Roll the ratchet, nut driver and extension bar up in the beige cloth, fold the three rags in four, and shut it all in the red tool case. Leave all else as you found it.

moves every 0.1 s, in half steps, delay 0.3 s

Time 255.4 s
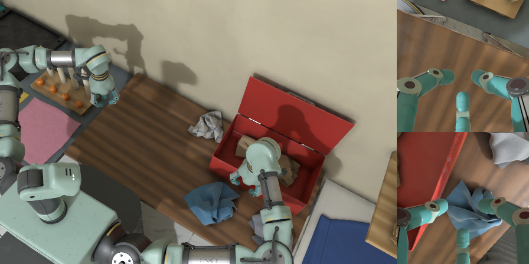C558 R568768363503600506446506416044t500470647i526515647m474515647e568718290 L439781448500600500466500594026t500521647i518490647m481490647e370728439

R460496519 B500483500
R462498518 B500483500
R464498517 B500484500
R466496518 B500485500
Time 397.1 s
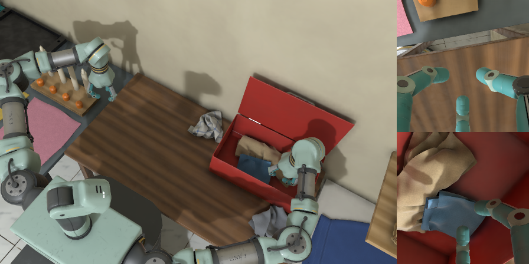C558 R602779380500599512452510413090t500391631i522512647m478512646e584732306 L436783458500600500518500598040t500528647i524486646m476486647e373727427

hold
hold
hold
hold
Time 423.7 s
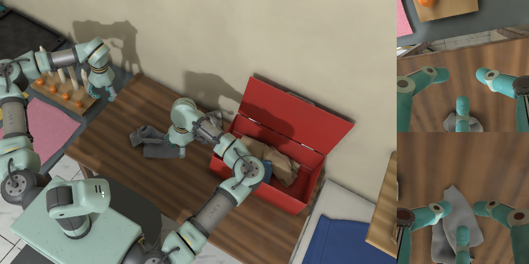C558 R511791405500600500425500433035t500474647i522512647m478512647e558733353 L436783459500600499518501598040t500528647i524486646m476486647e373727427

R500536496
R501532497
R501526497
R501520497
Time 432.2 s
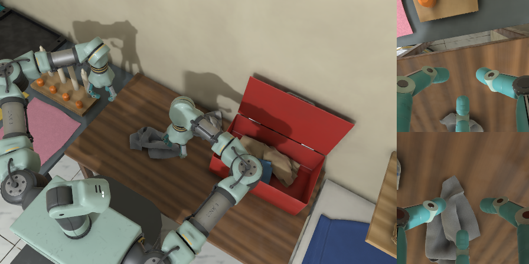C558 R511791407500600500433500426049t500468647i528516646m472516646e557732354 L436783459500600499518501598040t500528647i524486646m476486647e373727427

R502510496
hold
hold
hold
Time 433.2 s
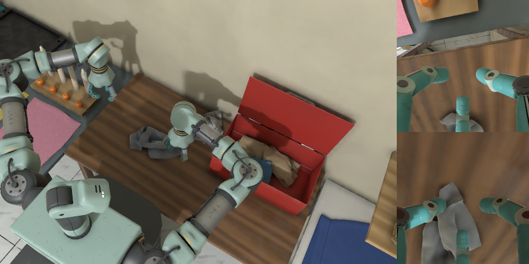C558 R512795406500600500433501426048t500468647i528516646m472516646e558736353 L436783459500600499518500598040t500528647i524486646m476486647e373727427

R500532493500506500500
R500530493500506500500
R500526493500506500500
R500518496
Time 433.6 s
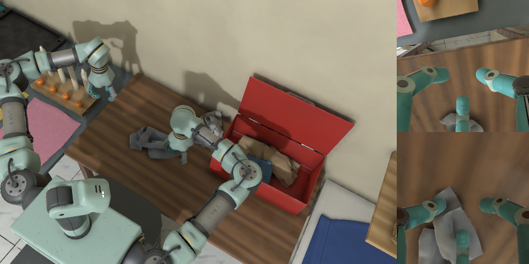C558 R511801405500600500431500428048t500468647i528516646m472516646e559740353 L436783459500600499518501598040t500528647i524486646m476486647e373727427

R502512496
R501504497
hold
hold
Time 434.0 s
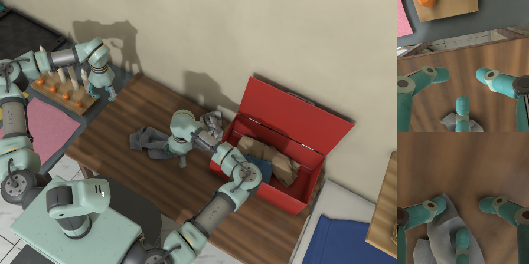C558 R511805405500600500429500430048t500468647i528516646m473516646e559743353 L436783459500600499518501598040t500528647i524486646m476486647e373727427

Rt500510500m508496501
Rt500513500m507496501
Rm508495501
Rm506496500
hold
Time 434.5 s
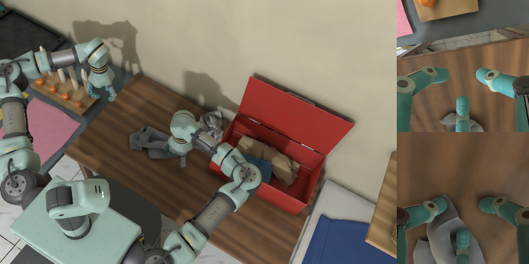C558 R511805405500600501429500430043t500473647i528516646m476514647e559743353 L436783459500600499518500598040t500528647i524486646m476486647e373727427

hold
hold
hold
hold
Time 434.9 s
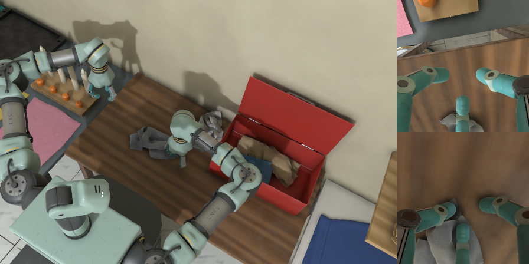C558 R511805405500600501429500430031t500481646i528516646m483510646e559743353 L436783459500600499518501598040t500528647i524486646m476486647e373727427

Rt500515496m511494496
Rt500516495m512493494
Rt500516495m512493494
Rt500512495m511493494
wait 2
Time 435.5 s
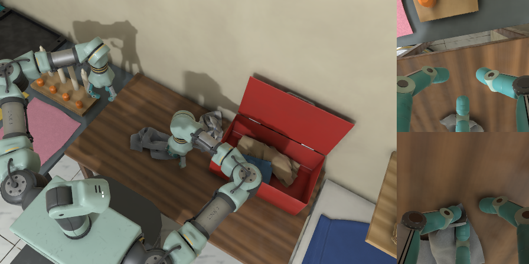C558 R511806405500600500429500430017t500493643i528516646m491506644e559743353 L436783459500600499518500598040t500528647i524486646m476486647e373727427

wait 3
R501496497
R499490498
R499480498
R497470499
R497460502
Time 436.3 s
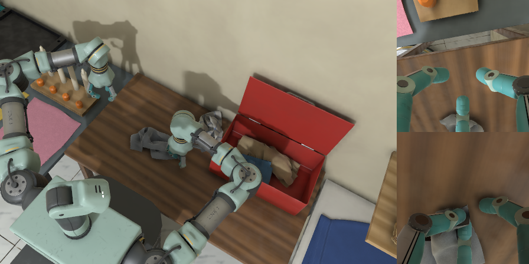C558 R511806405500600500429500430016t500495644i528516646m491508644e559743353 L436783459500600499518501598040t500528647i524486646m476486647e373727427

R495456503
R495452503
R495452503
R495450503
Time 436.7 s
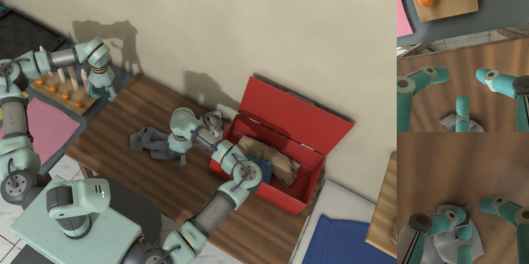C558 R511800405500600500429500430016t500495644i528516646m491508644e558738353 L436783459500600499518501598040t500528647i524486646m476486647e373727427

R495452503e491476505
R495452503e490476506
R495452503e490478506
R495450503e489470504
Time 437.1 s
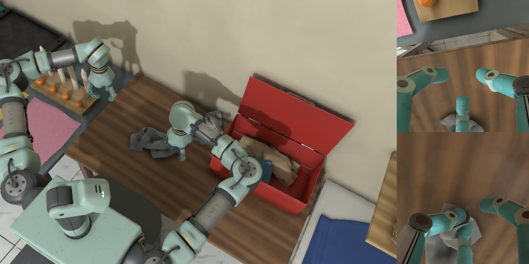C558 R510792406500600500429500430016t500495644i528516646m491508644e557732354 L436783459500600499518501598040t500528647i524486646m476486647e373727427

R495452503
R497456502
R496460500
R497468499
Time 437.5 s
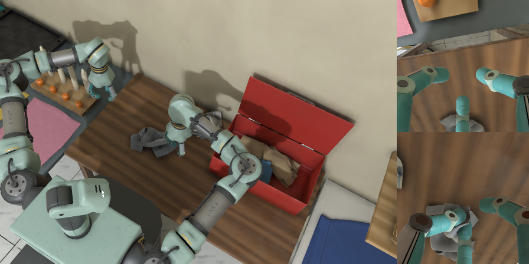C558 R509784407500600500429500430016t500496644i528516646m491508644e556727354 L436783459500600499518501598040t500528647i524486646m476486647e373727427

R497478499
hold
hold
hold
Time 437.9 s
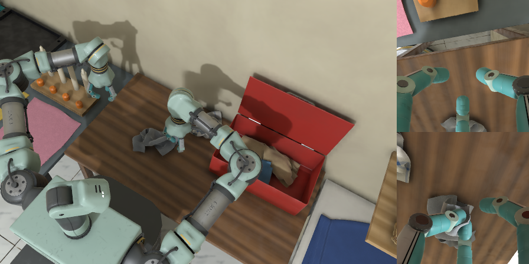C558 R508778408500600500429500430016t500496644i528516646m491508644e554723355 L436783459500600499518501598040t500528647i524486646m476486647e373727427

Rm510491494
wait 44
R501490497
R499482498502500499500
R497468499503500498500
R496458500505500497500
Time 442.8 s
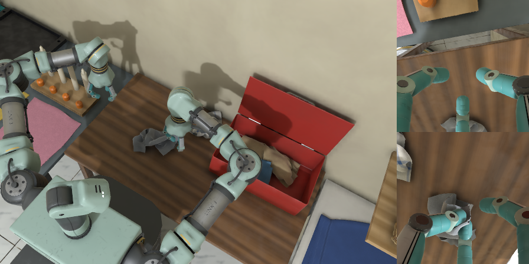C558 R508778408500600500429500430016t500496644i528516646m492508644e554722355 L436783459500600499518501598040t500528647i524486646m476486647e373727427

R496444500507500496500
R496436500507500496500
R494430501507500496500
R494430501507500496500
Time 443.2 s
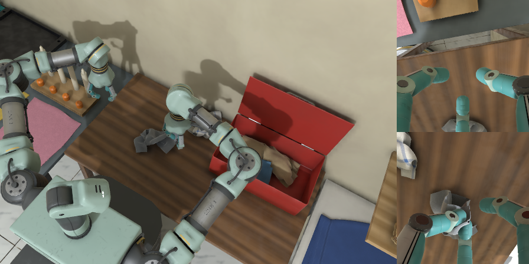C558 R508772409502600502429503430016t500496644i528516646m492508644e553718354 L436783459500600499518501598040t500528647i524486646m476486647e373727427

R493430500507500496500
R493430500509500495500
R493430500509500495500
R496430500509500495500m510490493
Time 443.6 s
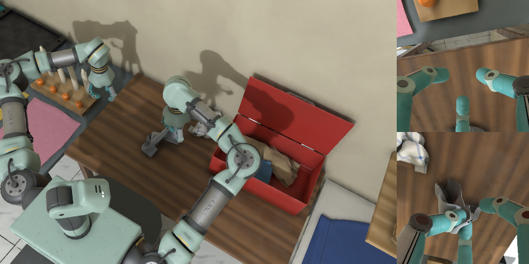C558 R507760409504600507429508430016t500496644i528516646m492508644e550709353 L436783459500600499518501598040t500528647i524486646m476486647e373727427

R501430497507500496500
R506430494510500497500
R510430489510498497500
R515432486509498495500
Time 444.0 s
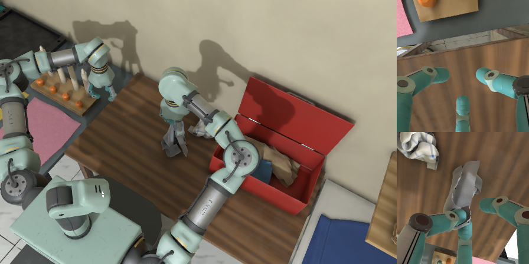C558 R506749410507599511429513431016t500496644i528516646m492508644e547701351 L436783459500600499518501598040t500528647i524486646m476486647e373727427

R516432484509500495500
R516432484509500495500
R516432484509500495500
R517432485509500495500
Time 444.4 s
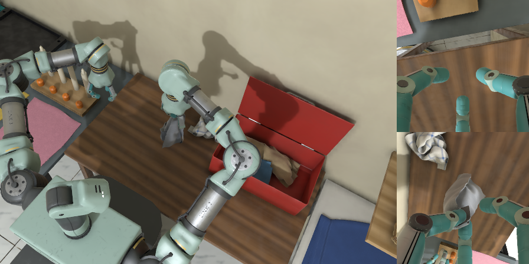C558 R508737409510598517430518431016t500496644i528516646m492508644e547694346 L436783459500600499518501598040t500528647i524486646m476486647e373727427

R517432485509500495500
R517434485509500495500
R516438484509500495500
R515446486507500496500
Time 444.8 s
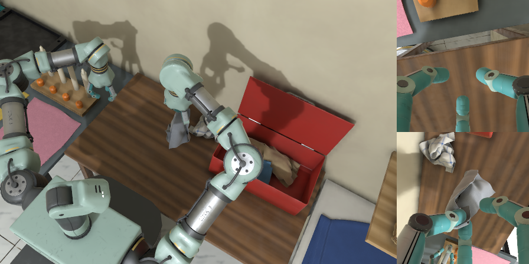C558 R511725407513597522431524432016t500496644i528516646m492508644e546688341 L436783459500600499518501598040t500528647i524486646m476486647e373727427

R510458489505500497500
R507472491503500498500
R503484494
hold
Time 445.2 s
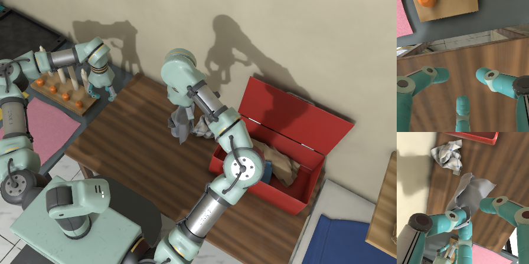C558 R513716405515596526431529433016t500496644i528516646m492508644e545683337 L436783459500600499518500598040t500528647i524486646m476486647e373727427

hold
hold
hold
R501498497
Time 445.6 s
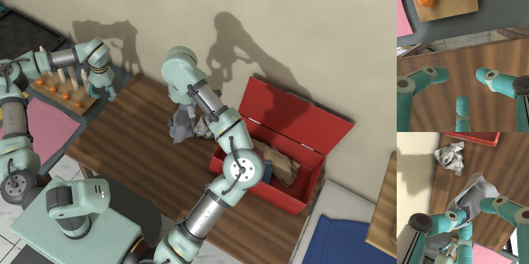C558 R513714405515595527432530433016t500496644i528516646m492508644e544682336 L436783459500600499518501598040t500528647i524486646m476486647e373727427

hold
hold
hold
hold
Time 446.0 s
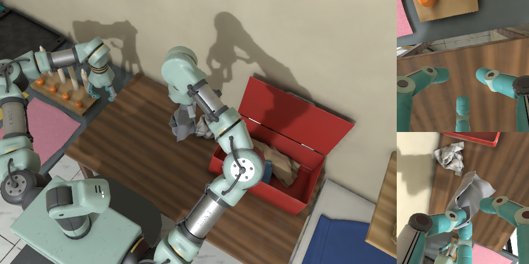C558 R513714405515595526431530433016t500496644i528516646m492508644e544682336 L436783459500600499518501598040t500528647i524486646m476486647e373727427

hold
hold
hold
hold
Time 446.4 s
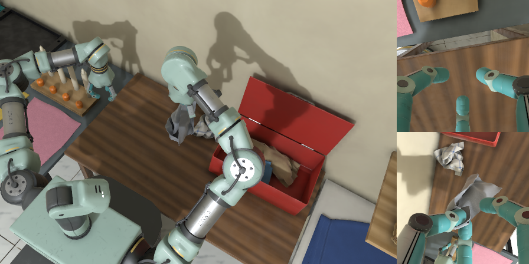C558 R513714405515595526432530433016t500496644i528516646m492508644e544682336 L436783459500600499518501598040t500528647i524486646m476486647e373727427

hold
hold
hold
hold
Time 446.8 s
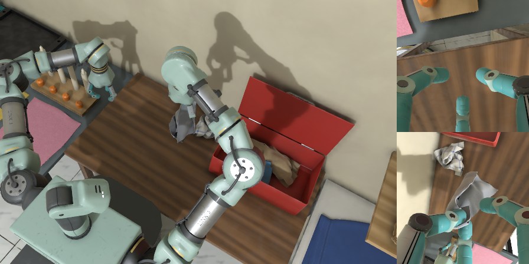C558 R513714405515595526432530433016t500496644i528516646m492508644e544682336 L436783459500600499518501598040t500528647i524486646m476486647e373727427

hold
hold
hold
hold
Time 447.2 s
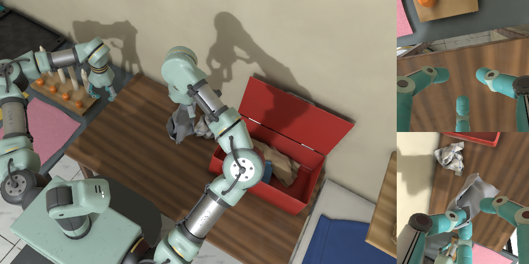C558 R513714405515595526432530433016t500496644i528516646m492508644e544682336 L436783459500600499518501598040t500528647i524486646m476486647e373727427

hold
hold
hold
hold
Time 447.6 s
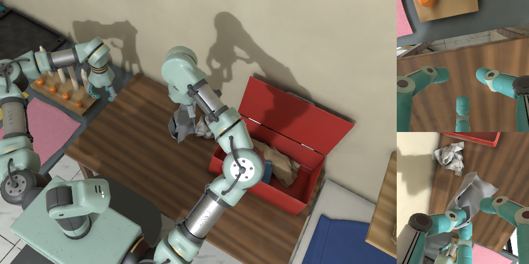C558 R513714405515595526432530433016t500496644i528516646m492508644e544682336 L436783459500600499518501598040t500528647i524486646m476486647e373727427

hold
hold
hold
hold
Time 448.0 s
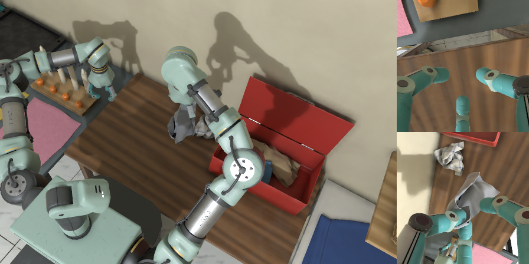C558 R513714405515595526432530433016t500496644i528516646m492508644e544682336 L436783459500600499518501598040t500528647i524486646m476486647e373727427

hold
hold
hold
hold
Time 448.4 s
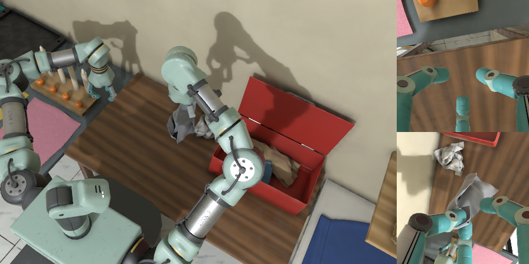C558 R513714405515595526432530433016t500496644i528516646m492508644e544682336 L436783459500600499518501598040t500528647i524486646m476486647e373727427

hold
hold
hold
hold
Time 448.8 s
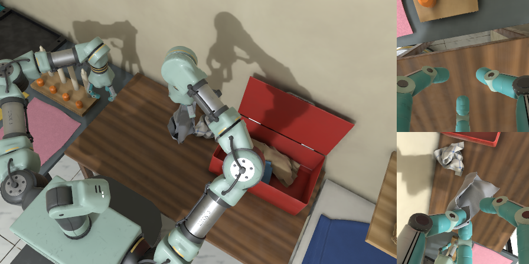C558 R513714405515595526432530433016t500496644i528516646m492508644e544682336 L436783459500600499518501598040t500528647i524486646m476486647e373727427

hold
hold
hold
hold
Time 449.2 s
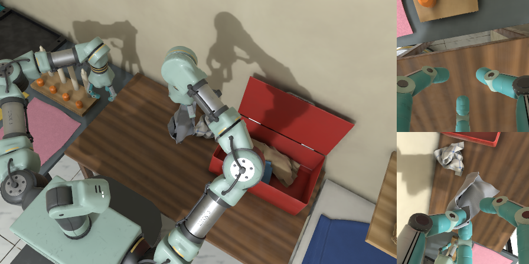C558 R513714405515595526432530433016t500496644i528516646m492508644e544682336 L436783459500600499518501598040t500528647i524486646m476486647e373727427

hold
R501498497500502500500 L503494494502498499500
L507492491502498496500
R503498498503504501500 L512488486502496492500
R504498500503506501500 L517486481501496490500
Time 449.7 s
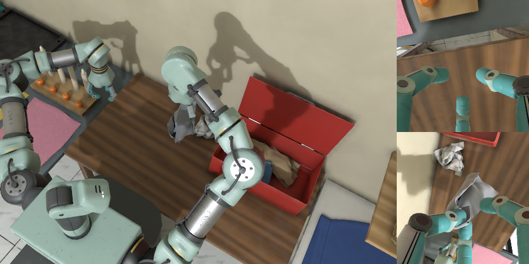C558 R513714405515595526432530433016t500496644i528516646m492508644e544682336 L436783459500600499518501598040t500528647i524486646m476486647e373727427

R506498503504510502500 L525482471501494486500
R508500505502512503500 L531478466503494482500
R508500505502512503500 L535476461503492477500
R508500505503514505500 L538472459504490475500
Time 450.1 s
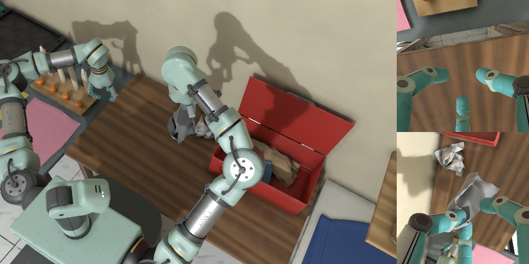C558 R514715405516595527430530436016t500496644i528516646m492508644e544682336 L438781457505600501516499599040t500528647i524486646m476486647e372727426

R508500505505514504500 L542470457503490473500e484510496
R509500507505514504500 L542470454503490473500e486510496
R509500507504514502500 L541470455503490473500e486512496
R509500507502514503500 L542472454503490473500e489514497
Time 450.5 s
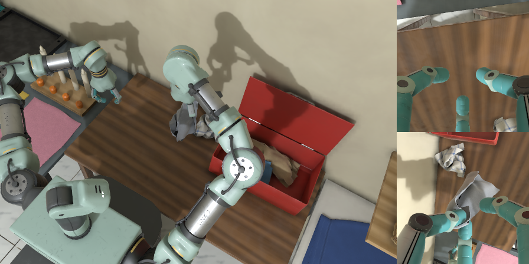C558 R515715407516595527424529442016t500496644i528516646m492508644e544682336 L445778450518598503511495599040t500528647i524486646m476486647e368730426

R509500507503516505500 L542472457503492473500
R509500507503516505500 L542472457504492475500
R509500507505514504500 L541470455504490475500
R509500507504514502500 L542472454503490473500
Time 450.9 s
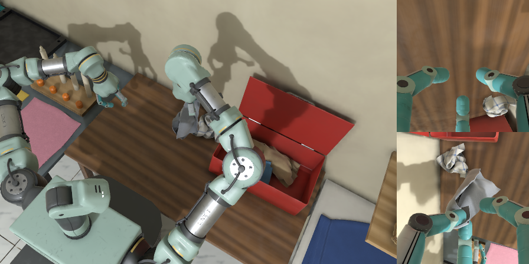C558 R516715408516595527419528449016t500496644i528516646m492508644e544682337 L453773443533594506504492600040t500528647i524486646m476486647e366731425

R509500507504514502500 L542472454503490473500
R509500507505516504500 L543472456503492473500
R509500507505516504500 L544472457503492473500
R510500506503516505500 L547472458503492473500
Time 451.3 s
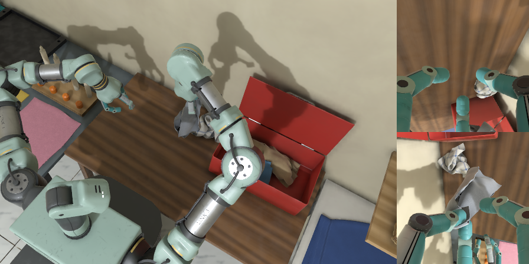C558 R518716410516595528414527457016t500496644i528516646m492508644e544682337 L460768436547588511496490599040t500528647i524486646m476486647e365733425

R511500507503516505500 L549474462501492474500
R510500508503516505500 L551476465501492474500
R511502510505518504500 L552476467499494475500
R511502510505518504500 L554476470499494475500
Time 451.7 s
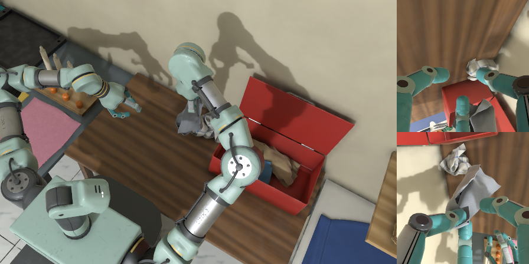C558 R519716412517595528410526466016t500496644i528516646m492508644e543683338 L468764429559579515490489599040t500528647i524486646m476486647e367736426

R511500510505518504500 L555476472499494475500
R511500510506518506500 L556478474500494477500
R511500510506518506500 L556478474499494475500e542516512
R512502509506518506500 L558478473499496475500e542514512
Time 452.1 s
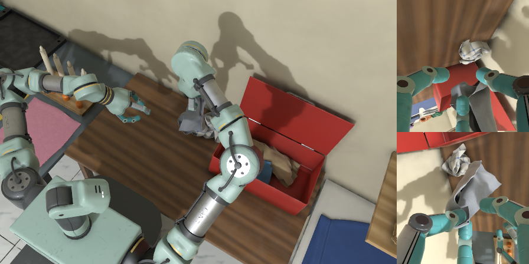C558 R521717414517594528406524476016t500496644i528516646m492508644e543683338 L478759424570570517484492598040t500528647i524486646m476486647e372738428

R512500509503518505500 L558478473499496475500
R510500508503518505500 L556478474500496477500
R510500508503518505500 L552480474500494477500
R510500508505516504500 L548482476499494479500
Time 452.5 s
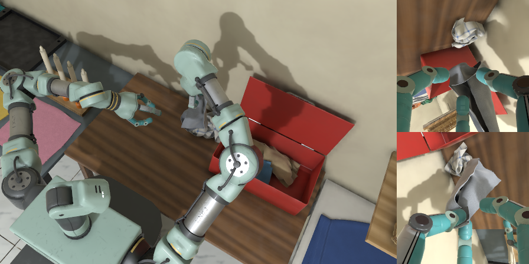C558 R523717417517594529403521487016t500496644i528516646m492508644e543683339 L488756420578559519480495598040t500528647i524486646m476486647e379740430

R509500507504514502500 L541484478500496481500
R505500504504512502500 L534486482500496484500
R504498502 L523488488500498488500
R503496501501506502500 L515490491500498493500
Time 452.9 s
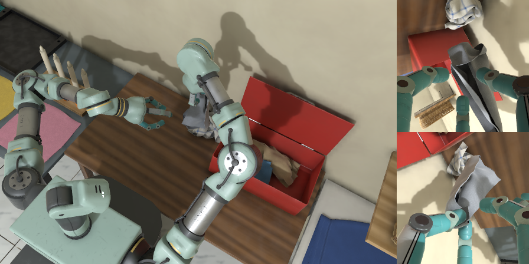C558 R524718419517594529402518498016t500496644i528516646m492508644e542683340 L497753417585548522476498597040t500528647i524486646m476486647e387744432

R502496499501502502500
L504496495
hold
hold
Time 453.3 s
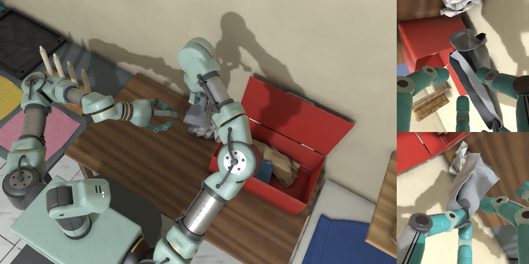C558 R525718420518594529402517503016t500496644i528516646m492508644e542683340 L501751415587543523475500597040t500528647i524486646m476486647e391746432

hold
hold
hold
hold
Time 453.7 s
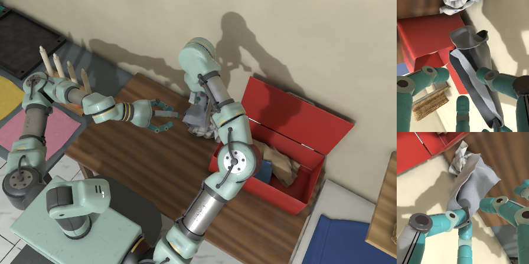C558 R525718420517594530401517503016t500496644i528516646m492508644e542683340 L502751415588542523475500597040t500528647i524486646m476486647e391746432

hold
hold
L502498499500502500500
L505498501500504500500
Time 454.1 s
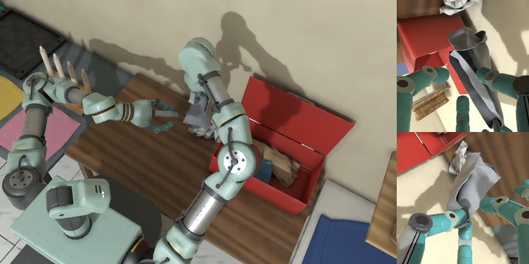C558 R525718420517594530401517503016t500496644i528516646m492508644e542683340 L502751415588542523475500597040t500528647i524486646m476486647e391746432

L509500504500506500500
L514500508500508500500
L519504509499512503500
L523504512500514504500
L524506514500516504500
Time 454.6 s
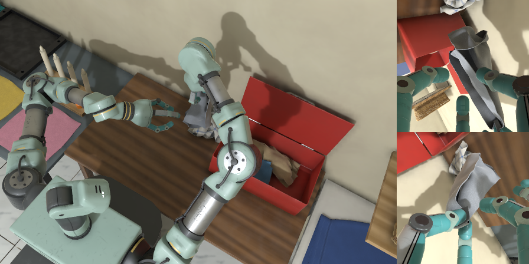C558 R525718420517594530401517503016t500496644i528516646m492508644e542683340 L502751416588542521477500597040t500528647i524486646m476486647e391747432

L524504514499516503500e507500500
L525504511499514503500
L526504508500510500500
L526506505500508500500
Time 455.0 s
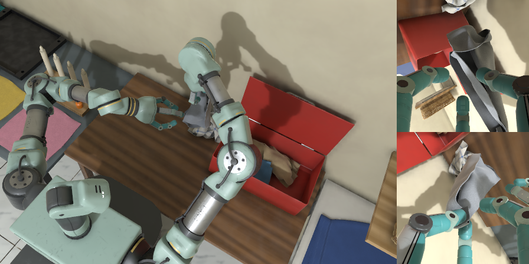C558 R525718420517594530401517503016t500496644i528516646m492508644e542683340 L506752418589544514485500599040t500528647i524486646m476486647e392748432

L525510504500504500500
L524512502
L525512499
L525510499
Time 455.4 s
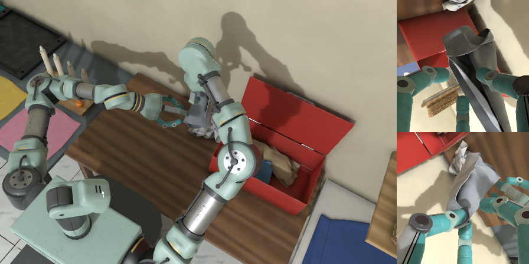C558 R525718420517594530401517503016t500496644i528516646m492508644e542683340 L511754420589545508492500600040t500528647i524486646m476486647e394748432

L521508499
L515504498
L511502498
hold
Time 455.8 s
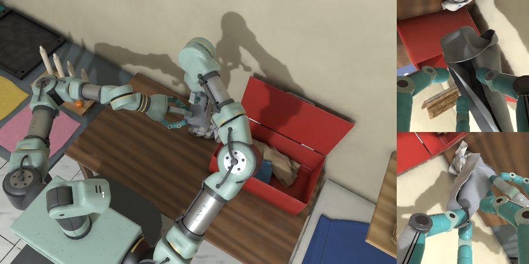C558 R525718420517594530401517503016t500496644i528516646m492508644e542683340 L515756420589545507492500600040t500528647i524486646m476486647e398750432

hold
hold
Lt500495500i497502500m503502500
Li496503500m504502500
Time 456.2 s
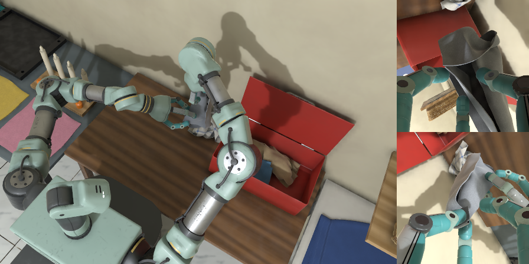C558 R525718420517594530401517503016t500496644i528516646m492508644e542683340 L517757420589545507492500600040t500528647i524486646m476486647e400750432

Lt500494500m504502500
Lt500494500i496503500m504502500
Lt500495500i496502500m504503500
Lt500495500i496502500m504503500
Lt500495500i496502500m504503500
